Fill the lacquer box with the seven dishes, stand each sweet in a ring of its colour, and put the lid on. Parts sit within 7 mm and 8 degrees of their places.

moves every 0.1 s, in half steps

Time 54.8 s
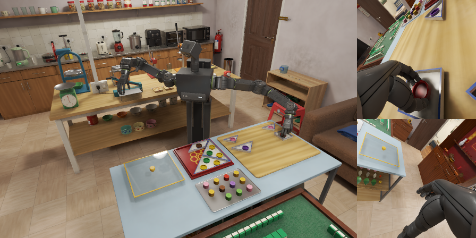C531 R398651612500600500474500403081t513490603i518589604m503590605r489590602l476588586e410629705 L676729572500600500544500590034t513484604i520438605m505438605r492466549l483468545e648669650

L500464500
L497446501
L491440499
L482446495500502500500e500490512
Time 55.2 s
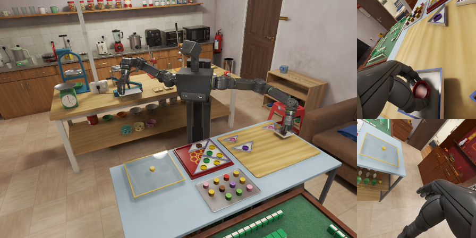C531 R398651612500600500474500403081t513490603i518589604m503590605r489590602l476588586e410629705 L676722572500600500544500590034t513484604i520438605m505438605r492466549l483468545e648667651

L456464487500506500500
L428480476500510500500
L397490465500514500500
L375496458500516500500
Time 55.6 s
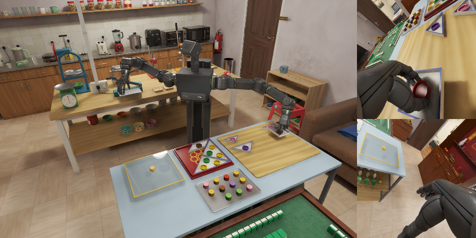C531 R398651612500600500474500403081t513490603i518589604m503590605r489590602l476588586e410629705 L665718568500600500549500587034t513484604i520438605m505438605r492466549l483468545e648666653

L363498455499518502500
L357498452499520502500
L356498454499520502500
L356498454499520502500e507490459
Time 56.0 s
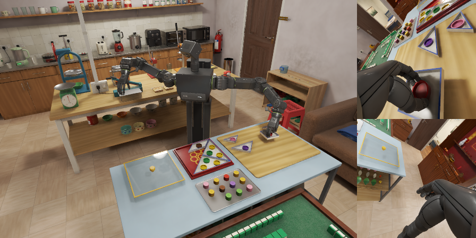C531 R398651612500600500474500403081t513490603i518589604m503590605r489590602l476588586e410629705 L643718560501600500557500582034t513484604i520438605m505438605r492466549l483468545e649664651

L355498453499520502500e507492445
L355498453499520502500e506490435
L355500453499520502500e505484425
L355500453499520502500e501484416
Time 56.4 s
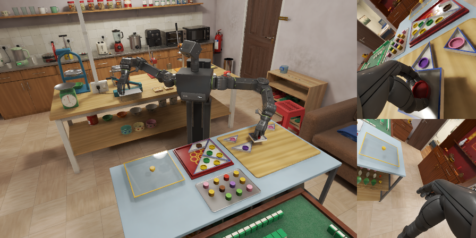C531 R398651612500600500474500403081t513490603i518589604m503590605r489590602l476588586e410629705 L621718553501600500566500575034t513484604i520438605m505438605r492466549l483468545e650662642

L355500453500520500500
L356498451500520500500
L357498452500520500500
L356498454499520502500
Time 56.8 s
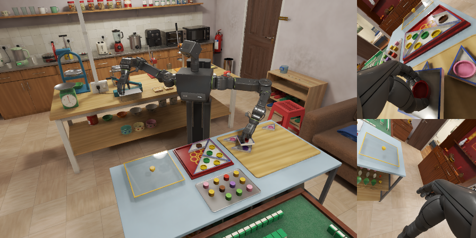C531 R397651612500600500474500403081t513490603i518589604m503590605r489590602l476588586e410629705 L599718545501600500574499568034t513484604i520438605m505438605r492466549l483468545e649658626

L356498454499520502500
L356498454499520502500
L355498453499520502500
L355498453499520502500
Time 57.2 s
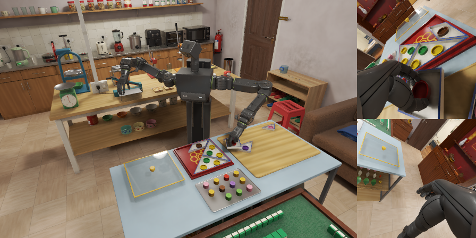C531 R397651612500600500474500403081t513490603i518589604m503590605r489590602l476588586e410629705 L576718537500600500580500559034t513484604i520438605m505438605r492466549l483468545e643654606

L356498451499520502500
L356498454499520502500e411478382
L357498452499520502500
L357496452498518499500
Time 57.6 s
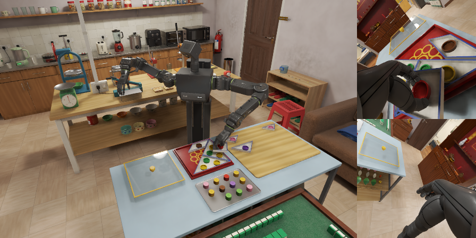C531 R397651612500600500474500403081t513490603i518589604m503590605r489590602l476588586e410629706 L554719529500600501587500550034t513484604i520438605m505438605r492466549l483468545e630652587

L357496452498518499500
L356496451497518501500
L356500451499520502500
L357504452499520502500e369514431
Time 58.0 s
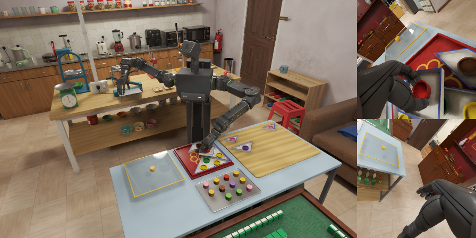C531 R397651612500600500474500403081t513490603i518589604m503590605r489590602l476588586e410629706 L532719522501600501591499541034t513484604i520438605m505438605r492466549l483468545e613651573

L369512457499518502500
L384516462499516502500
L416516472
L445514482497506501500
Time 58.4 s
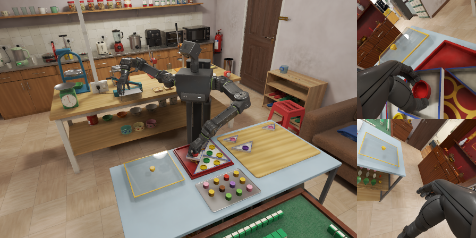C531 R397652612500600500474500403081t513490603i518589604m503590605r489590602l476588586e410630706 L514721516500600501594499533034t513484604i520438605m505438605r492466549l483468545e595655565

hold
L490504496497502501500
hold
hold
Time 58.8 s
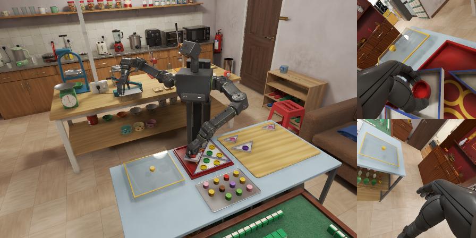C531 R397651612500600500474500403081t513490603i518589604m503590605r489590602l476588586e410630706 L512722515500600500595500532034t513484604i520438605m505438605r492466549l483468545e591657564

hold
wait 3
L505496503
hold
hold
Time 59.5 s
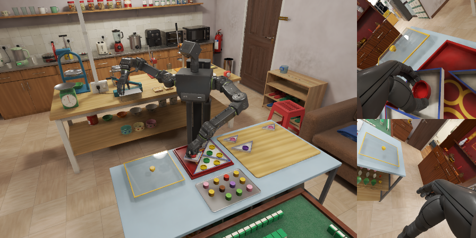C531 R397652612500600500474500403081t513490603i518589604m503590605r489590602l476588586e410630706 L512722515500600500595500532034t513484604i520438605m505438605r492466549l483468545e591657564

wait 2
L502500501
L499502502501500503500
L499506502
L501510503
